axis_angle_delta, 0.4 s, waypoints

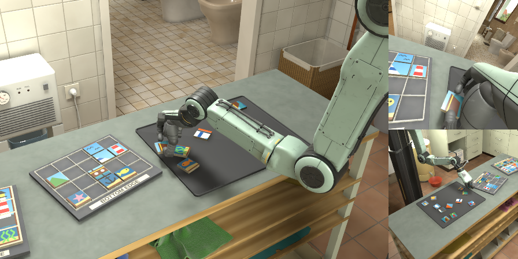R 617 -65 48, 15 18 -97, 76 -65 0, 26, tips 22 26 129, 22 86 130, 8 54 76, -13 52 67. Base. Camera -22 860 891, 41 -71 -57, -85 -52 4

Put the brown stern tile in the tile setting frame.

position: 3.9 5.0 0.1; rotation: 0.00 0.00 -1.00 24.4; gripper: 1.1; thumb: 0.0 0.8 -0.2; index: 0.1 -0.9 -0.3; middle: 0.0 -0.1 0.1; ring: 0.0 0.0 0.0
base: 0.0 0.0 0.0
